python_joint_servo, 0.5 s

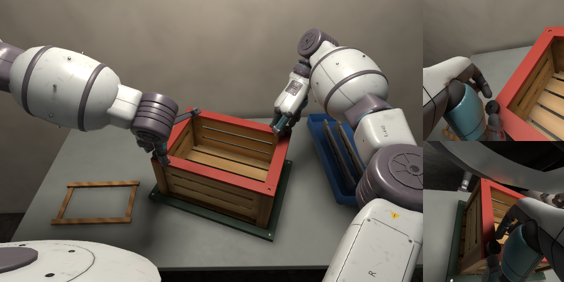R joints 134 23 -94 52 130 -114 -118, 838 -151 190, 0 2 -100, -91 42 1, 20, tips 24 30 134, 25 86 136, 9 54 93. L joints -10 142 56 129 90 -94 139, 614 180 190, 0 -2 -100, -50 -86 2, 20, tips 25 -30 133, 25 -87 135, 9 -54 92. Torso joints 284. Base. Camera 191 -175 764, 65 27 -71, 36 -93 -3
right.servo_j([2.347, 0.402, -1.644, 0.904, 2.265, -1.986, -2.065])
right.gripper.move(0.020)
right.move_thumb(0.024, 0.030, 0.134)
right.move_index(0.025, 0.086, 0.136)
right.move_middle(0.009, 0.054, 0.093)
left.servo_j([-0.183, 2.470, 0.974, 2.244, 1.566, -1.646, 2.425])
left.gripper.move(0.020)
left.move_thumb(0.025, -0.030, 0.133)
left.move_index(0.025, -0.087, 0.135)
left.move_middle(0.009, -0.054, 0.092)
torso.move(0.284)
base.move(0.000, 0.000, 0.000)

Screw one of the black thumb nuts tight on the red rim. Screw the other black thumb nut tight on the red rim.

right.servo_j([2.462, 0.332, -1.923, 0.871, 2.387, -2.009, -2.327])
right.gripper.move(0.019)
right.move_middle(0.009, 0.054, 0.092)
left.servo_j([-0.190, 2.531, 0.966, 2.179, 1.686, -1.708, 2.577])
left.move_index(0.026, -0.087, 0.135)
left.move_middle(0.009, -0.054, 0.093)
torso.move(0.282)
